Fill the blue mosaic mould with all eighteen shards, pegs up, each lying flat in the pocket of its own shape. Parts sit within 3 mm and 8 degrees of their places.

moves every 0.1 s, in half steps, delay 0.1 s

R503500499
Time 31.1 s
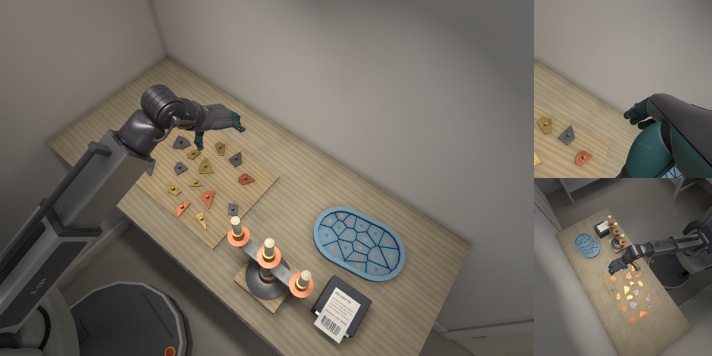C561 R468670380500600499575500566093t515490622i521603619m504605623r487605619l472601598e434631344

hold
Ri501500500r500493502l500498501
Ri502500500m501500500r500464501l501481507
Rm502500500r501442485l504457503
Rm502500500r503438464l509439482
Ri501500500r504460461l509450468
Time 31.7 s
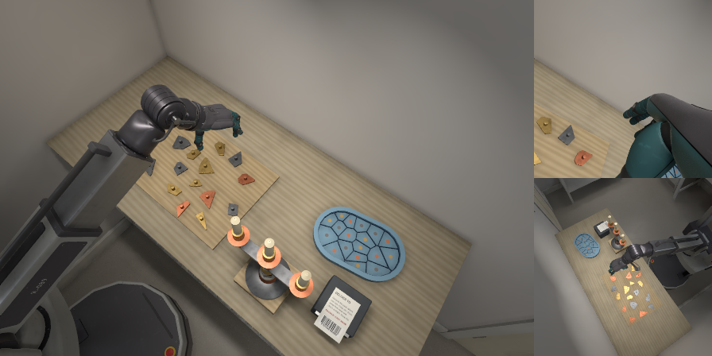C561 R469670380500600499575500566093t515490622i523603619m505605623r487572621l473583605e434631344

R502500501r503483471l507473470
Rr501495487l503492483
Rl502499495
Rr500499497l501499498
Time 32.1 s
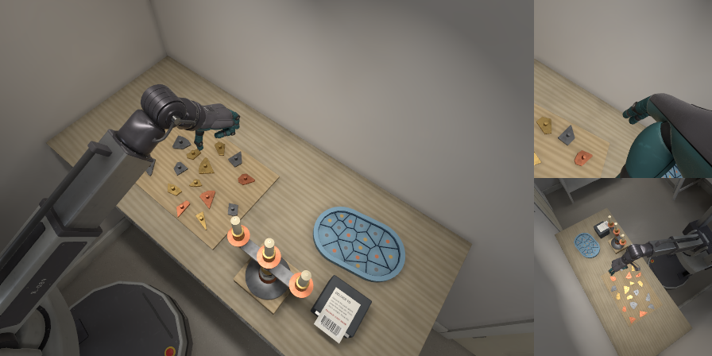C561 R469670380500600499575500566093t515490622i524603619m506605623r491532581l481533574e434631344

R503502499l501500498
Re500500500
hold
R502502501e499500502
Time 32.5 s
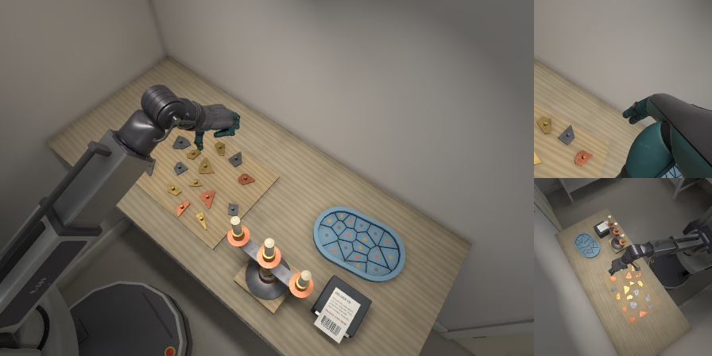C561 R469670380500600499575500566093t515490622i524603619m506605623r491531578l481532571e434630344

Re498498499
Re499494497
Re498496499
Re498494499
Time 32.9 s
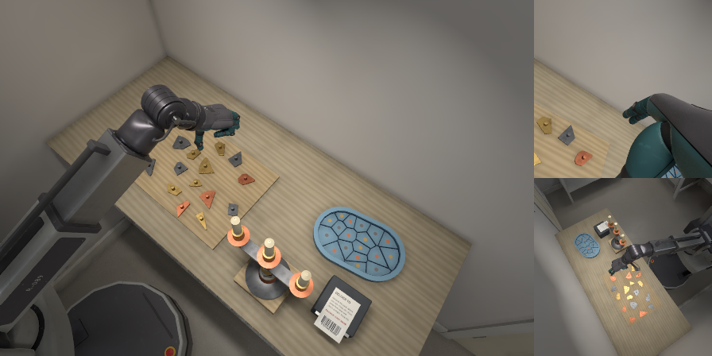C561 R468670380500600499575500566093t515490622i524603619m506605623r491531578l481532570e434630344

Re499496497
Re498496499
Re498494499
Re496492499
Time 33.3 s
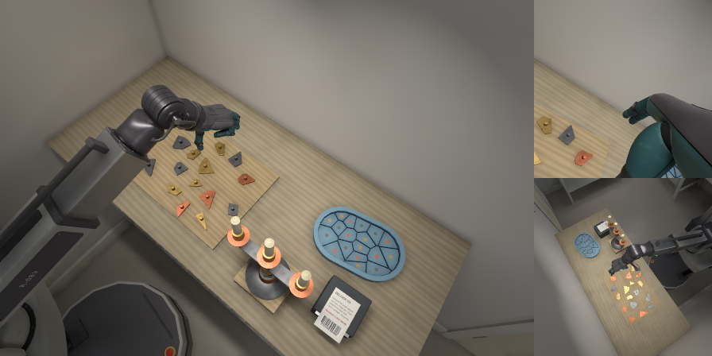C561 R469670380500600499575500566093t515490622i524603619m506605623r491531578l481532570e433629344

Re498496499
Re499494497
Re499494497
Re498494499
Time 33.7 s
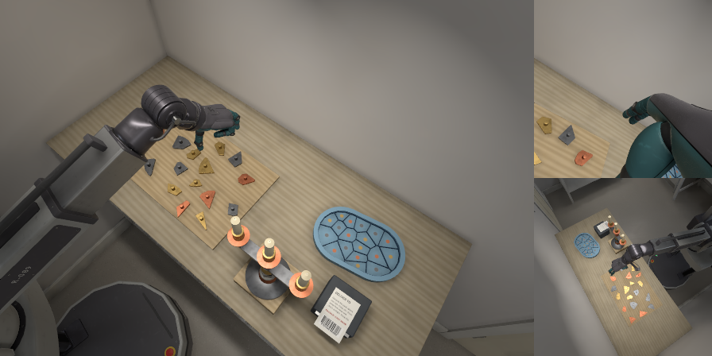C561 R468670380500600499575501566093t515490622i524603619m506605623r491531578l481532570e433628344

Re498494499
hold
R502498501e500496500
Re501494498
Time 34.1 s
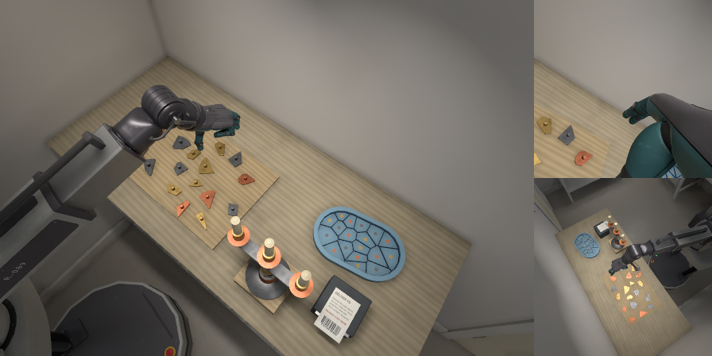C561 R468670380500600499575501566093t515490622i524603619m506605623r491531578l481532570e433626343

hold
hold
hold
hold
hold
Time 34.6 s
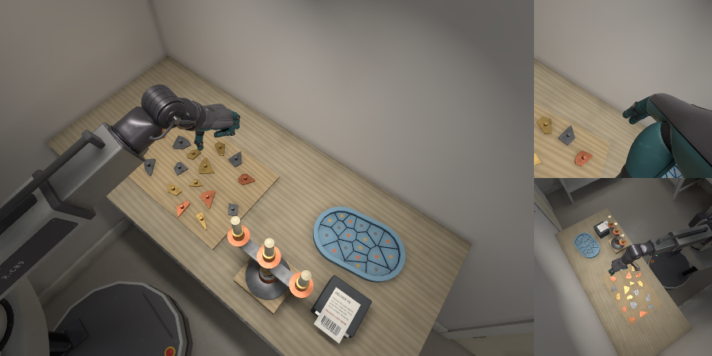C561 R468670380500600500575500566093t515490622i524603619m506605623r491531578l481532570e433626343

R496500511500504500500t500502500i500499500m500499500
R488500528500510500500t500505500i500496501m500495500
R474500550500518500500t500508500i500493502m500492500
R459502568500524500500t500510500i500491503m500489500
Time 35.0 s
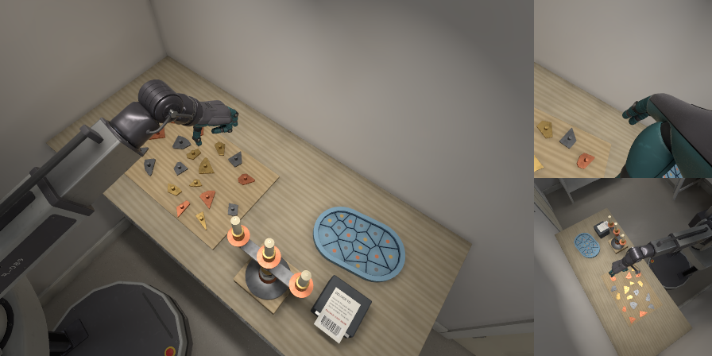C561 R466670385500600499579501562093t515493622i524601620m506602623r491531578l481532570e431626346

R452514576500526500500t500511500i500492503m500489500
R449530578500528500500t500511500i500491502m500489500
R454550571500524500500t500511500i500491501m500489500
R459566562502520501500t500509500i500490501m500489500
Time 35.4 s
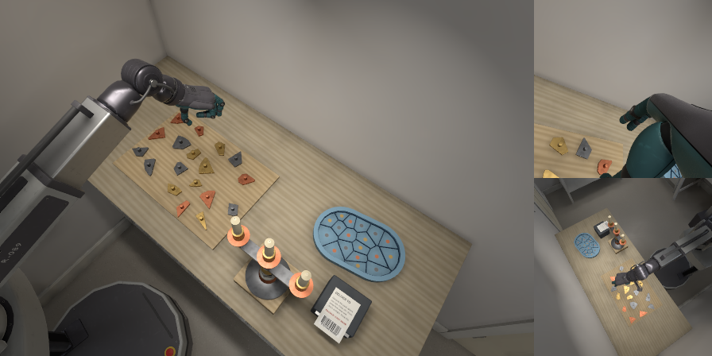C561 R455675401500600499590500544068t515506622i524590623m506589623r491531578l481532570e419629364

R457572555502520501500t500507500i500490500m500489500
R454574552500520500500t500505500i500489500m500488500
R452574545500518500500t500505500i500491500m500488500
R449576542500516500500t500506500i500491500m500488500
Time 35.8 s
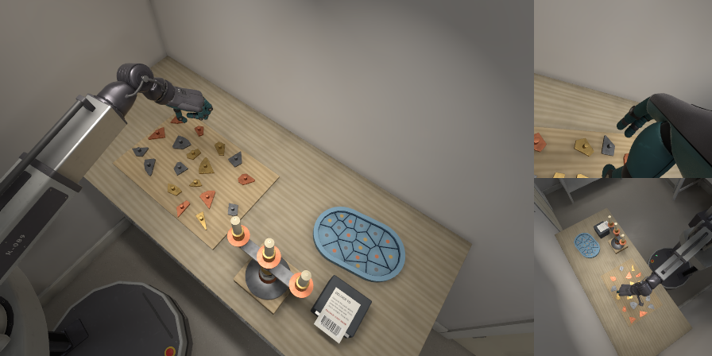C561 R445691413500600500595500530046t515515622i524577623m506575623r491531578l481532570e409642378

R449578537500516500500t500507500i500494500m500495500
R448578533502516501500t500507500i500493500m500496500
R443576529502516501500t500508500i500494500
R443576524499516502500t500504500
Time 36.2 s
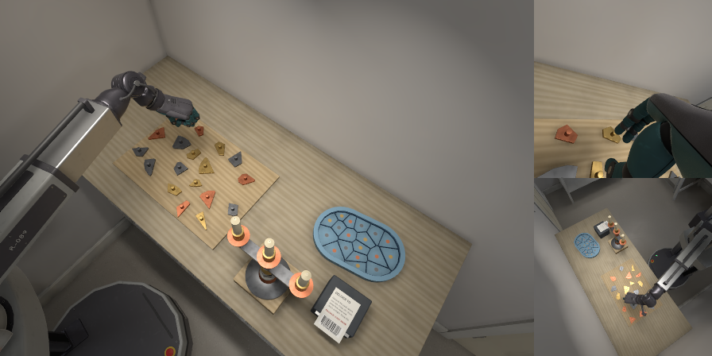C561 R433709421500600500598500518030t515522622i524569623m506566623r491531578l481532570e398656388

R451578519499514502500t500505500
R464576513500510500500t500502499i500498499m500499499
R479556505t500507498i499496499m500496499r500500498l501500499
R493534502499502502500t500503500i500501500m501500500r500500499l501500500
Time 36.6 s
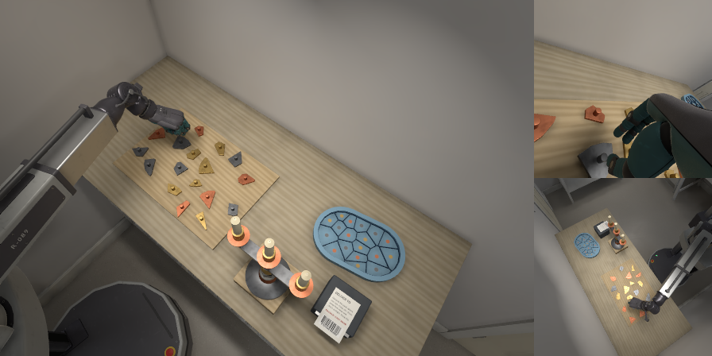C561 R422725425501600500600499508022t515528622i524564623m506565623r491531578l481532570e388671395

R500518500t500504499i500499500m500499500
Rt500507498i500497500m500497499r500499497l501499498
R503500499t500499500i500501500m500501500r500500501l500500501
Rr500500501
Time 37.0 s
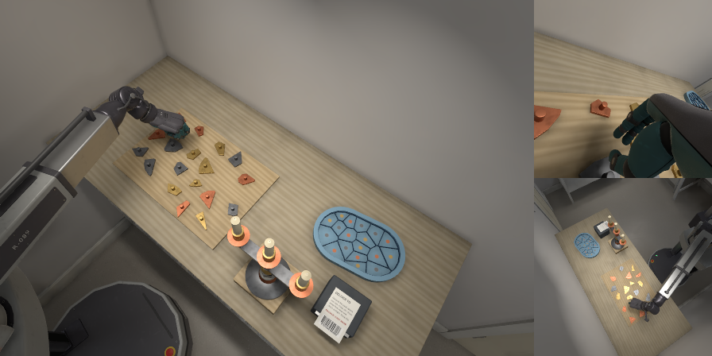C561 R422729425500600500600500508015t516532621i523563623m506563622r491531577l482532570e387675396

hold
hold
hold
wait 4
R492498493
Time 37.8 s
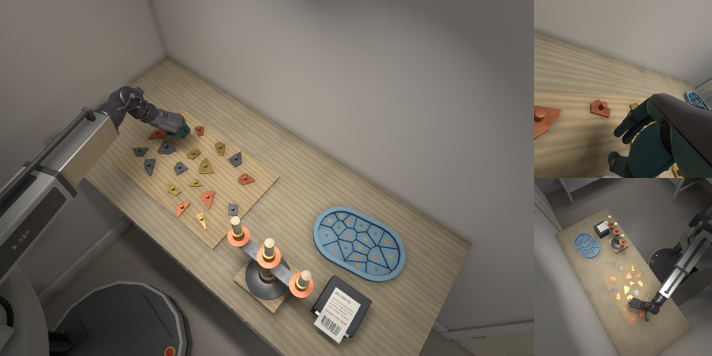C561 R422729425500600500600500508020t515530621i523565623m506565623r491531578l481532571e387675396

R479498486502502501500
R461498478503506499500
R449496469500506500500
R457496472500506500500
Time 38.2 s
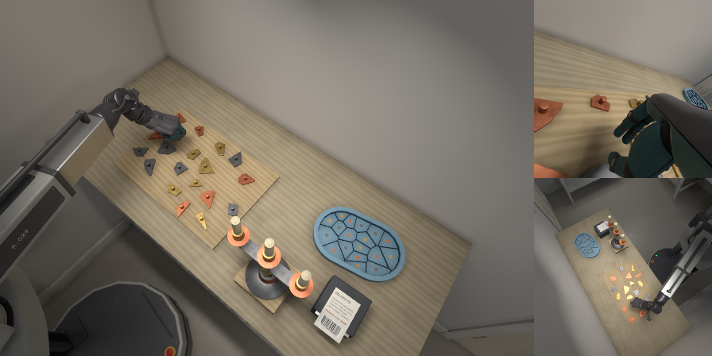C561 R419728423500600501600500507020t515530621i523565623m506565623r491531578l481532571e382675393

R472496484
R488498492
R499502497
hold
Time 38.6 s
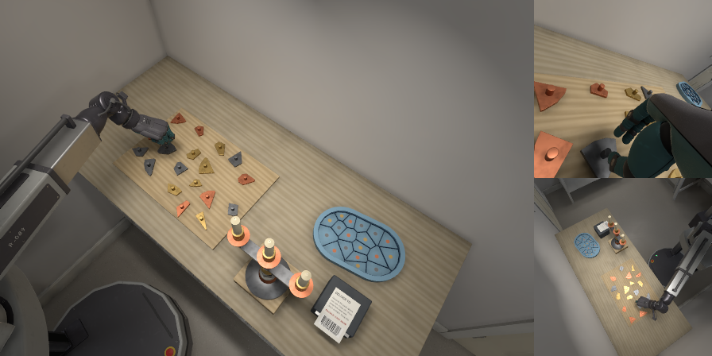C561 R410728418501600501600499503020t515530621i523565623m506565623r491531578l481532571e376674389

hold
hold
R502510501497500501500
R502522501
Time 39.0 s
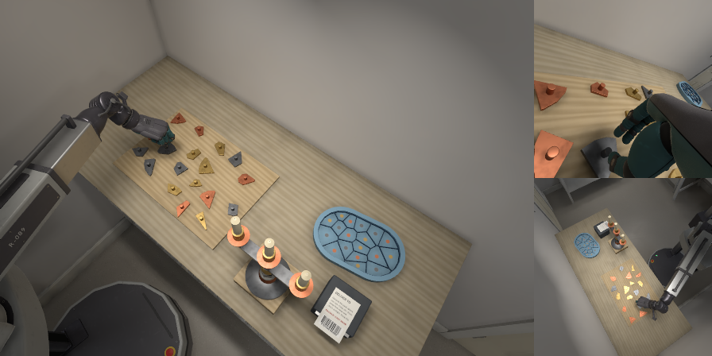C561 R410728418500600500600500503020t515530621i523565623m506565623r491531578l481532571e376675389

R502530501499500502500
R502534501
R503528499
R503520499
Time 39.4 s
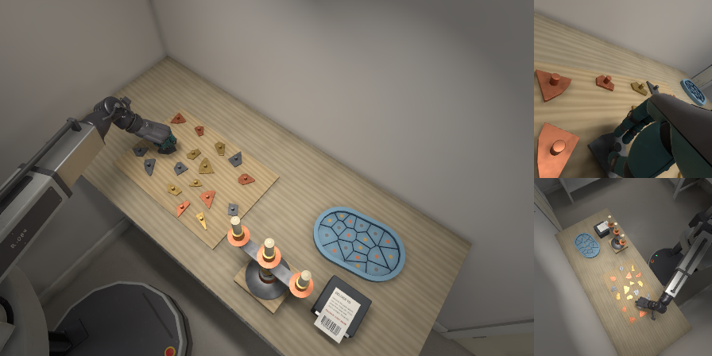C561 R410735418500600500600500503020t515530621i523565623m506565623r491531578l481532571e376680390

hold
hold
Rt500503500i500498500m500497500
Rt500504501i500496500m500496501
hold
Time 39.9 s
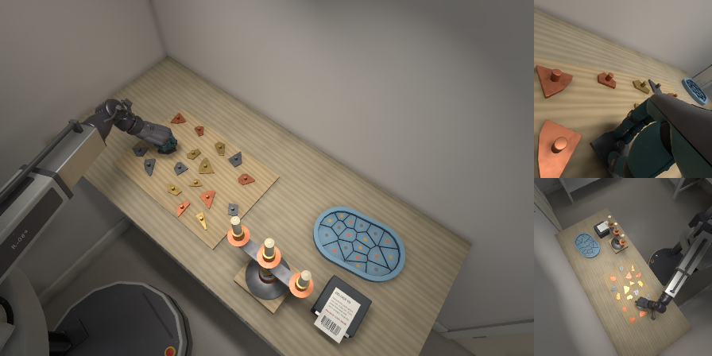C561 R410736418500600500600500503018t515531622i523564623m506564623r491531578l481532571e376682390

Rt500504500i500496499m500495500
Rt500506499i500496499m500494499
Rm500494499
Rt500505500i501500500m500495500
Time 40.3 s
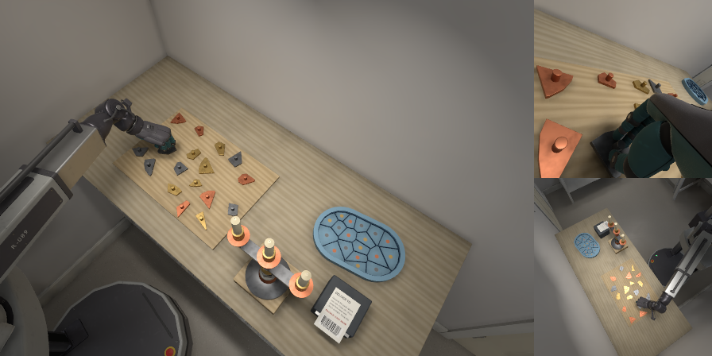C561 R410736418499600500600501503009t515534622i523559622m506557623r491531578l481532571e376681390

Rt499500500i500501500m500501500
Rm500501500
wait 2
Rt500505499i500503501m500498499r500500498l501500499
Rr500499496l501500497
hold
Rr500499496l501499497
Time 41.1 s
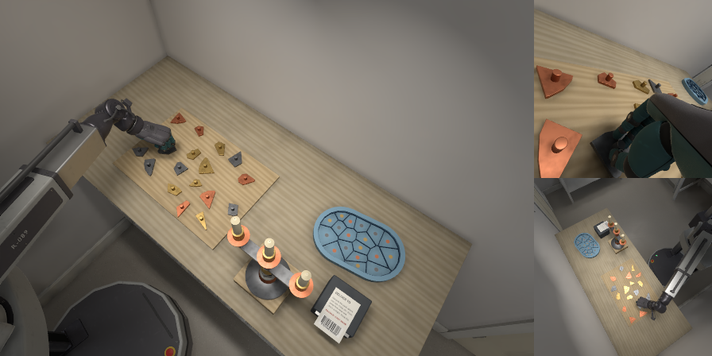C561 R410736418499600500600501503009t515535622i524562623m507557623r491531577l482532570e376682390

Rt500505499m500497499r500499496l501499497
hold
R504496501
R504482501501500498500r500500498
R505456504501498498500
